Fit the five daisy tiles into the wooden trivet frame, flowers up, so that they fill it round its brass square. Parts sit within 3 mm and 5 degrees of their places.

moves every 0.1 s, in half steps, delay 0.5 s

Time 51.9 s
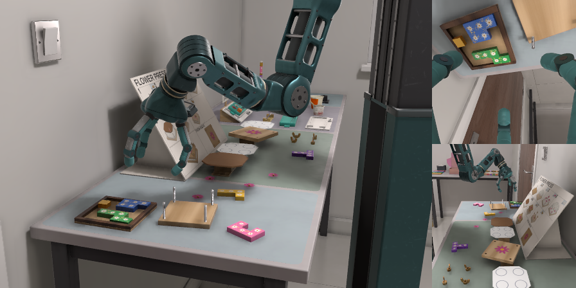C517 R465583488470594486542500409100t500438653i549528653m451528653e540553516

Rt500512491i490495492m509495490
Rt500512488i497498496m505497495
Rt500512488i498499499 B494500504
Rt500510492i498499500m503498500 B482500513
Rt500507497i499500500m501500500 B467499524
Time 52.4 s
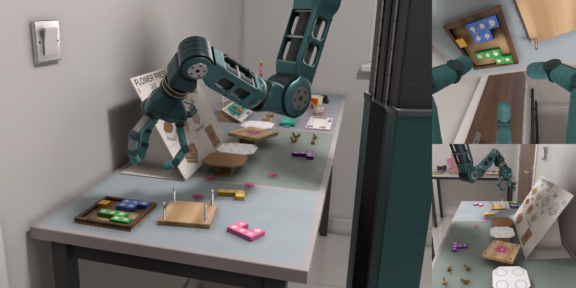C517 R465583489469594486541500409064t500452653i531518642m468518644e540553517

R510494500500500502500t500497504i496497498m504497498 B454499534
Rt500494502i499499500m501499500 B447498538
Rt500500498 B446498539
Rt500504496 B451498535
B462499526
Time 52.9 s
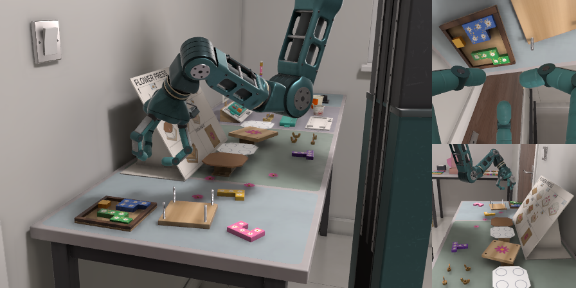C517 R468584487470594485543500410042t500470638i524514637m475514637e544553516

Rt500504499 B477500516
hold
hold
hold
hold
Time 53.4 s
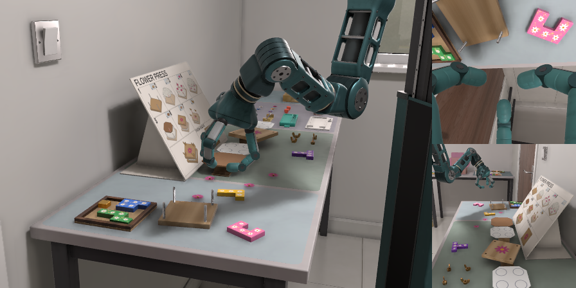C517 R504583474471594481555500416038t500470637i522513636m477513637e573553513

hold
hold
hold
hold
R496508500506500490500
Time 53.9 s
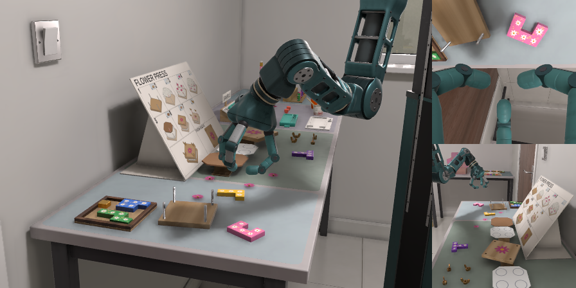C517 R510583472472594480557500418036t500474636i523513636m477513637e579553513

R498514500514500480500
R500518500520498470500
R500526502524498464500
R498552502520500472500
R498576502512500482500
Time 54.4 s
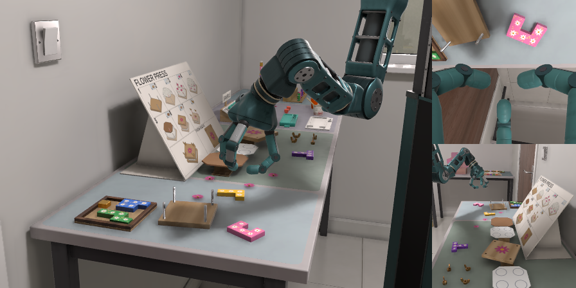C517 R510583472472594480557500418036t500474636i523513636m477513637e579553513

R502570502506500490500
R502544500
R502520500
hold
hold
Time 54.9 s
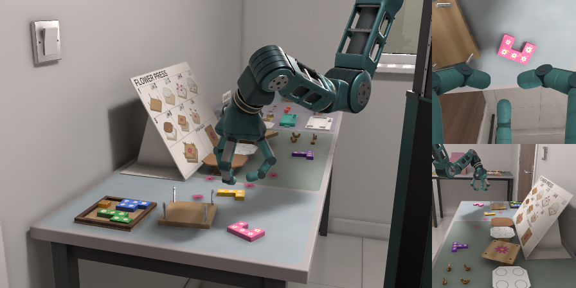C517 R511591473496600497558500418036t500474636i523513636m477513637e569548505

hold
R498516500
R500530500
R500536500500500502500
R500536500
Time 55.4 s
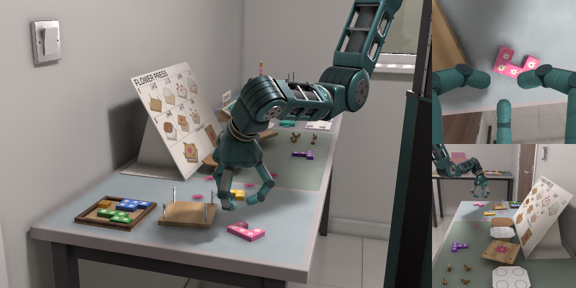C517 R511602473501600500558500418036t500474636i523513636m477513637e569547504

R500536500
R500534500
R500526500
R500516500
R500508500
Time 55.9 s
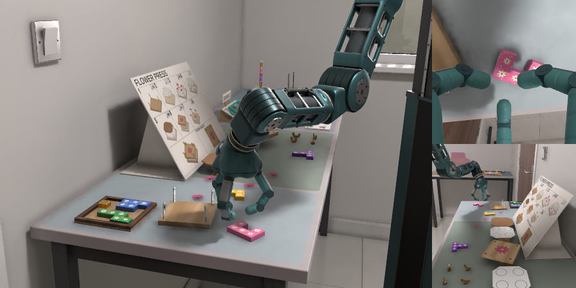C517 R511609473500600500558500418036t500474636i523513636m477513637e569547504

hold
R500502500
Rt500502500i498499500m503499500
Rt500504500i496497500m504497500
Rt500504500
